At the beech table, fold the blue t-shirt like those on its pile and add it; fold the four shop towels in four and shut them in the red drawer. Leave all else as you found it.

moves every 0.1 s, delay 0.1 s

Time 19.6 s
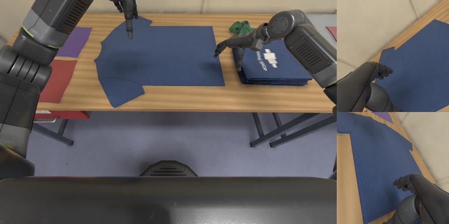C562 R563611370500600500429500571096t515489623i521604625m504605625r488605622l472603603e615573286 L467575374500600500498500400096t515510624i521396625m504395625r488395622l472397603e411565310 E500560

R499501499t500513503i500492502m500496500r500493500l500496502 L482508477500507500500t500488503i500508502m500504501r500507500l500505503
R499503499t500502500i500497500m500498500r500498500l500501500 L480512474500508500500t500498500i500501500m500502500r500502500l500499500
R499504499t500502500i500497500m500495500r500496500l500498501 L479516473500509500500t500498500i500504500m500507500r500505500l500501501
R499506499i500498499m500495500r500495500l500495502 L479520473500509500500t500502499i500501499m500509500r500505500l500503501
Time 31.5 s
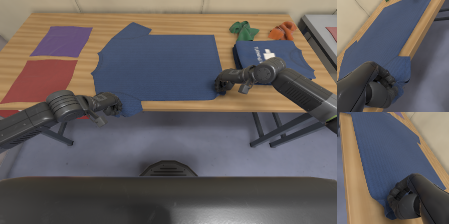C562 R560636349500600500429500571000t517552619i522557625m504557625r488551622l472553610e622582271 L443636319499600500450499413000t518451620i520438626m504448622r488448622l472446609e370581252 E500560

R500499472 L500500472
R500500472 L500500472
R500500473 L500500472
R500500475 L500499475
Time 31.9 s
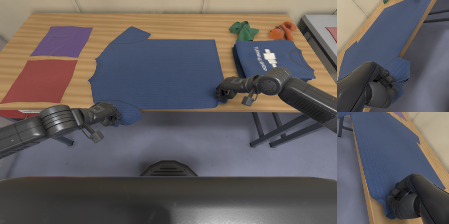C562 R560636338500600500429500571000t517552619i522557625m504557625r488551622l472553610e627578264 L444636308500600500450500413000t518451620i520438626m504448622r488448622l472446609e366574246 E500560

R500499478 L500499478
R500499485 L500500485500500500500
R500500490 L500500490
hold
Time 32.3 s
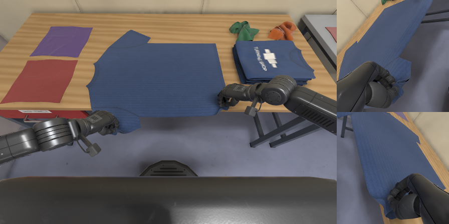C562 R560636330500600500429500571000t517552619i522557625m504557625r488551622l472553610e630575259 L444636301500600500450500413000t518451620i520438626m504448622r488448622l472446609e364568242 E500560

hold
hold
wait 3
R500500501 L500500502
hold
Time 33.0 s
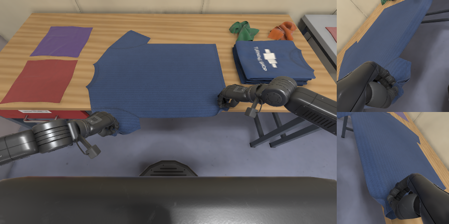C562 R560636330500600500429500571000t517552619i522557625m504557625r488551622l472553610e630575258 L444636300500600500450500413000t518451620i520438626m504448622r488448622l472446609e364568242 E500560

hold
L500499500
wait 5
R501500501 L500499501
L500498503
R501498502 L500495504
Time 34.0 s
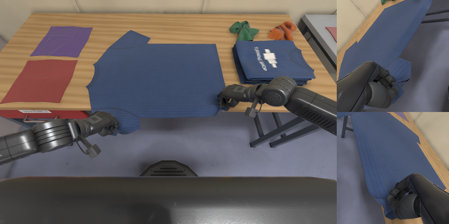C562 R560636330500600500429500571000t517552619i522557625m504557625r488551622l472553610e630575258 L444636300500600500450500413000t518451620i520438626m504448622r488448622l472446609e364568242 E500560

R500497502 L500493505
R500496502 L500490507
R499496502 L500488508
R499495504 L500485510
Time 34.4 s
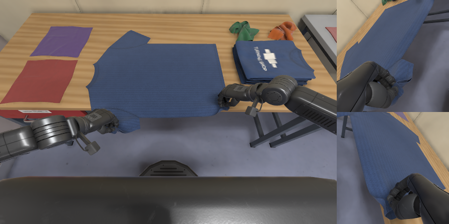C562 R561636330500600500429500571000t517552619i522557625m504557625r488551622l472553610e630575258 L444633302500600500450500413000t518451620i520438626m504448622r488449622l472446609e364568243 E500560

R499494505 L500483512i499528488
R500493505 L500480515
R500493505 L500479517t502473483l500501500
R500493507 L500477520t501473483m501504498
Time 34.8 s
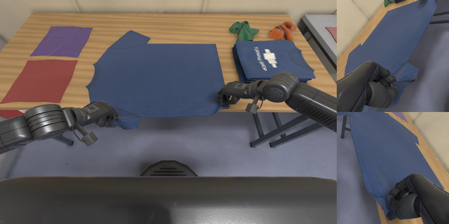C562 R560633332500600500429500571000t517552619i522557625m504557625r488551622l472553610e630574259 L444627306500600500450500413000t520451620i523438626m504450622r488449622l472446609e364567245 E500560

R500493508 L500476522m501504499r500501500
R500492509 L500475524
R501493509 L500476525
R501494509 L500478525
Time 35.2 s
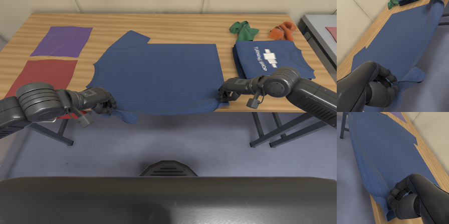C562 R560631335500600500429500571000t517552619i522557625m504556625r488551622l472553610e629575261 L444617315500600500450500413000t520450619i524438627m505451622r488449622l472447609e366570250 E500560

R500494509 L499480526i495529487l500501500
R500495510 L499483528
R500495511 L500485529
R500496512 L500487530
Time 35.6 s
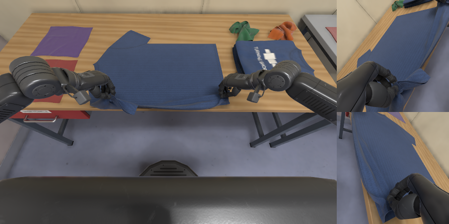C562 R561628339500600500429500571000t517552619i522557625m504556625r488551622l472553610e628576264 L443609326500600500450500413000t519450620i523438627m505451622r488450622l472448609e369575258 E500560

R500496512 L500487532501500500500
R500497512e497500509 L500490532
R500497512 L501492532
R500498512 L500495532
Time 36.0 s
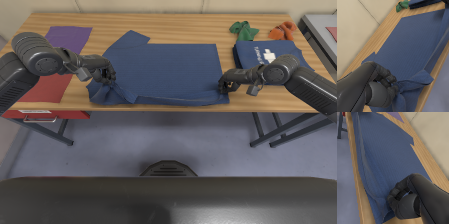C562 R561627343500600500429500571000t517552619i522557625m504556625r488551622l472553610e627576267 L443604338500600500450500413000t519450620i523438627m505451622r488450622l472448609e374579268 E500560

R500499512 L500498532
R500500511 L500503532
R500501511 L500506532
R500501511 L500509531
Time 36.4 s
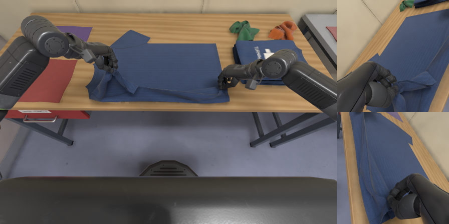C562 R561627348500600499429500571000t517552619i522557625m504556625r488551622l472553610e625577270 L443604351500600500450500414000t519450620i523438627m505451622r488450622l472448609e380581277 E500560

R500502511 L500512530
R500503510 L500513529
R500503509 L500513529
R500502508 L500514527
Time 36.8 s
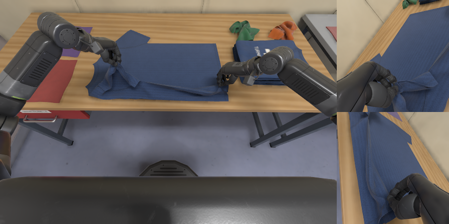C562 R561628353500600499429500571000t517552619i522557625m504556625r488551622l472553610e622579273 L443609364500600500450500413000t519450620i523438627m505451622r488450622l472448609e386584284 E500560

R499502508 L500515526
R500503507 L500517524
R500504506 L500519523
R500504506 L500519521
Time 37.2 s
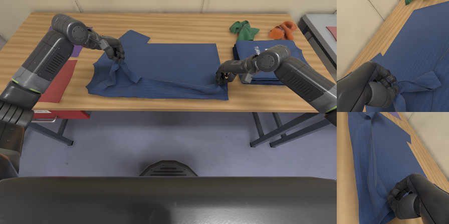C562 R561630356500600499429500571000t517552619i522557625m504556625r488551622l472553610e620580275 L443615375500600500450500413000t519450620i523438627m505451622r488450622l472448609e393585289 E500560

R500503505 L500518519
R499503504 L500517516
R499503503 L500516514
R499502503 L501514512
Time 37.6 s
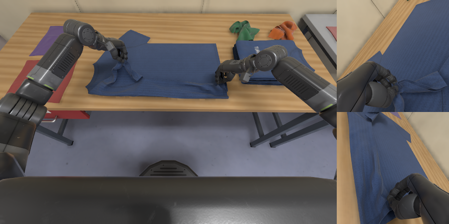C562 R560632359500600499429500571000t517552619i522557625m504556625r488551622l472553610e619581277 L443623383500600500450500413000t519450620i523438627m505451622r488450622l472448609e399587293 E500560

R500501502 L500512509
R500501501 L500510507
R500501501 L499508505
L500505503
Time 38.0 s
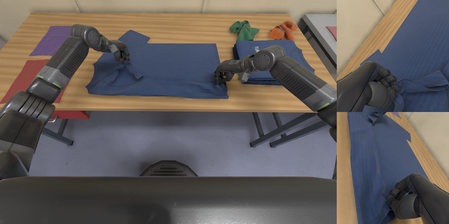C562 R560633360500600499429500571000t517552619i522557625m504556625r488551622l472553610e618582278 L443629388500600500450500413000t519450619i523438627m505451622r488450622l472448609e403588295 E500560

L500502502
hold
hold
hold
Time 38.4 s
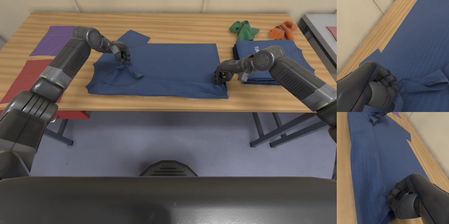C562 R560633360500600500429500571000t517552619i522557625m504556625r488551622l472553610e618582278 L444631389500600501450501413000t519450619i523438627m505451622r488450622l472448609e404588296 E500560

hold
hold
R499499498 L499499498
L499498497
hold
R500498499
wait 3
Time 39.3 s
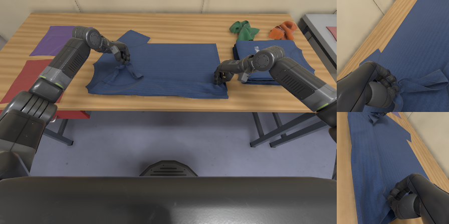C562 R560633360500600500429500571000t517552619i522557625m504556625r488551622l472553610e618582278 L443630389500600501450501413000t519450619i523438627m505451622r488450622l472448609e403588296 E500560

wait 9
R500501501 L500501500
R500503503 L500504501
R500505506 L500507502
R499505507 L500508502499500501500
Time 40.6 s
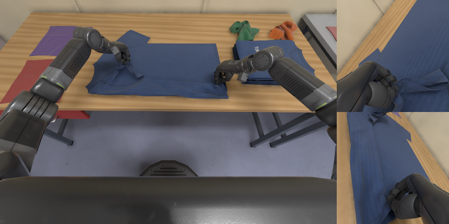C562 R560634361500600499429500571000t517552619i522557625m504556625r488551622l472553610e617583278 L444632389500600501450501413000t519450619i523438627m505451622r488450622l472448609e404589296 E500560

R499505508 L500509502
R500505508 L500509503
R500504507 L499507502
R500503505 L499505501
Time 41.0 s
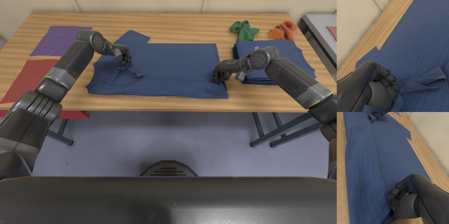C562 R560637364500600499429500571000t517552619i522557625m504556625r488551622l472553610e615584280 L444636390500600500450499413000t519450619i523438627m505451622r488450622l472448609e406589297 E500560

L500502500
Lm500505497
hold
hold
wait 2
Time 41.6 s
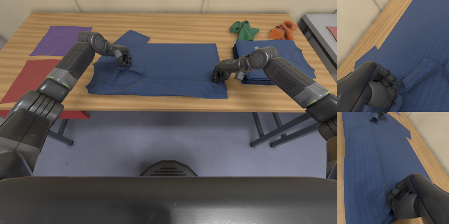C562 R560637366500600500429500571000t517552619i522557625m504556625r488551622l472553610e614585281 L444637391500600500450499413000t519450619i523438627m505451622r488450622l472448609e407590297 E500560

hold
R499499499t503523486m501489495 L500500499499500500500i496529488m500504498
R498500499t502515492i498482493m501491496r500501500l500501500 Lt500482490i497524491m500502499r500499500l500498500
R497500500t499497502i499493498m500498499r500505500l500505500 L500499500t498500500i497512496m500495502r500494500l500494500
R497499500t498485505i499501500m500502500r500508500l501506500 L501498500t496513504i497504498m500491503r500492500l501493500
R496498500t498483506l500505499 Lt496516505m500491503l500494500
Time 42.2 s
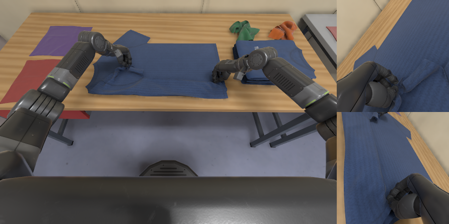C562 R560638366500600500429500571000t517551620i522558626m504556625r488554622l472556610e613585281 L444637391500600499450499413000t518450620i525439627m504450622r488446622l472445609e407589297 E500560

R496498500t498478504i500505499m500507500r500507500l500506499 L501499500t496522505i497500498m500486503r500493500l500492500
R496498501t499491502i500502500m500503500r500502500l500503500 L501499501501500500500t497514503i498499500m500493502r500497500l500496500
R496499502t500493500i500507500m500507500r500506500l500508500 L502499503t499509500i500493500m500493500r500493500l500492500
R496499503t500500499i500503500m500502500r500503500l500504500 L501499503t500501500i501497501m500499500r500497500l500497500
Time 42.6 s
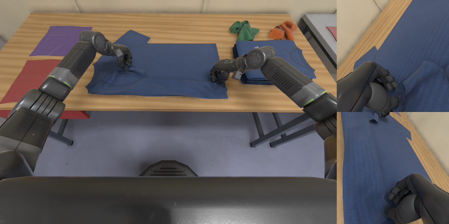C562 R558637366500600500429500571015t515531625i521560625m504561625r488561622l473562609e613585282 L444637392499600499450499413017t514471625i520440625m504437626r488439622l472437609e408589298 E500560

R497499503t500494499i500508500m500507500r500508500l500508500 L501498504t501504499i501492500m500494499r500492500l500492500
R498498504t500499500i500502500m500501500r500502500l500502500 L502498505t501501500i500497500m500498500r500497500l500498500
R499498504t500494500i500506500m500506500r500506500l500506500 L503498505t500506500i500493500m500493500r500493500l500493500
R499498506t500497500i500502500m500503500r500503500l500503500 L502498506t500502500i500498500m500498500r500498500l500498500
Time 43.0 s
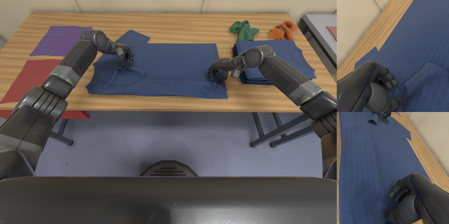C562 R557637368500600499429500571024t515527624i521566625m504566625r488567622l473569609e611585284 L445637394500600499450499413026t515474624i521433625m504433625r488432622l472431609e410589299 E500560

R501496510t500493500i500507500m500507500r500507500l500507500 L501496510t500506500i500494500m500494500r500494500l500494500
R502494514t500498500i500502500m500502500r500502500l500502500 L502494513t500502500i500498500m500499500r500499500l500498500
R502492515t500495500i500505500m500504500r500504500l500504500 L502493514t500504500i500496500m500496500r500496500l500496500
R502491513 L501491512
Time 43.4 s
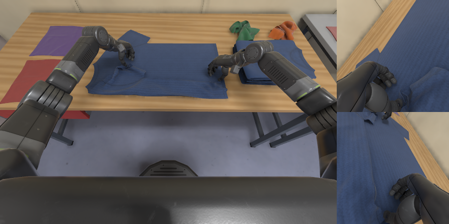C562 R558636373500600499429500571034t515522624i521572625m504572625r488572622l472574609e609585287 L446636398500600499450499413035t515478624i521428625m504428625r488428622l472425609e414586303 E500560

R501489510 L500490509i500498500
R501488507l500501500 L500488507
R501487506 L500487506t500501500
R501486506 L500486505
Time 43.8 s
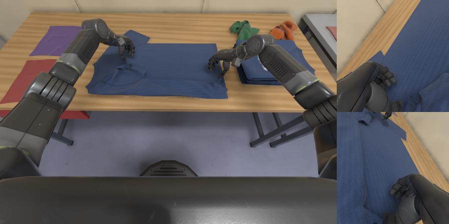C562 R558632377500600499429500571040t515519624i521575625m504574625r488574622l472576609e607584290 L446632402500600499450499413039t515480624i521426625m504426625r488425622l472424609e418582306 E500560

R500485506 L500485505
R500484505 L500484504
R500483503 L499484503
R500482502 L499483502
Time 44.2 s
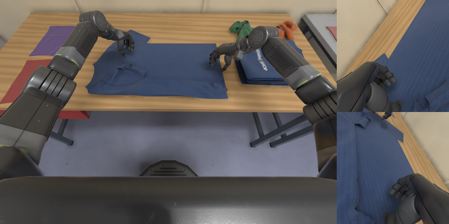C562 R559627379500600499429500571040t515519624i521575625m504574625r488574622l472576609e606581292 L446626405500600499450499413040t515481624i521426625m504426625r488425622l472424609e420579308 E500560

R500483501 L499484501
R500485501 L500486500
R500488500 L500488500
R499490500 L500490499
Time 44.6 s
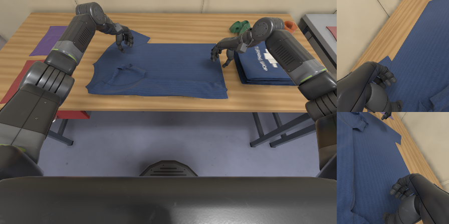C562 R559621380500600500429500571040t515519624i521575625m504574625r488574622l472576609e606579293 L446621405499600499450499413040t515481624i521426625m504426625r488425622l472424609e419576309 E500560

R499493499 L499493499e498494501
R499495499 L499495499
R500497499
hold
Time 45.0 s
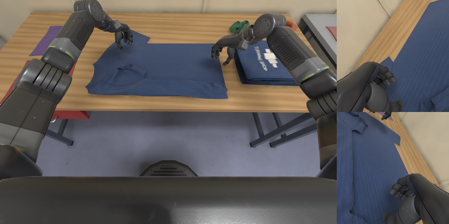C562 R559619380500600500429500571040t515519624i521575625m504574625r488574622l472576609e606578294 L446619406499600499450499413040t515481624i521426625m504426625r488425622l472424609e419574310 E500560

hold
hold
B503500500
B510500500
B521499500
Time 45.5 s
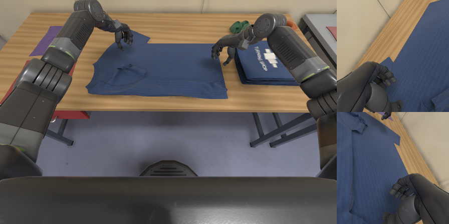C562 R559618381500600500429500571040t515519624i521575625m504574625r488574622l472576609e606578294 L446618406500600499450499413040t515481624i521426625m504426625r488425622l472424609e419574310 E500560

B532499500
B541499499
B548499499
B551499499
